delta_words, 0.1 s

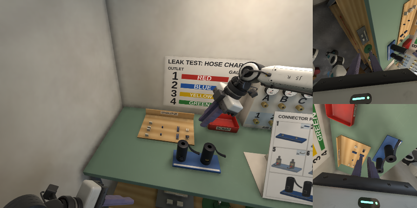R 200 412 470, -41 90 13, 1 14 -99, 18. L -91 506 182, 53 78 34, 32 -55 77, 35. Base. Camera 553, 0 56 83, 100 0 0

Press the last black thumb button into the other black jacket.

R left 29 down 36 away 17 tipnear 4 cw 5 tipleft 6 L right 0 tipaway 0 B500500500
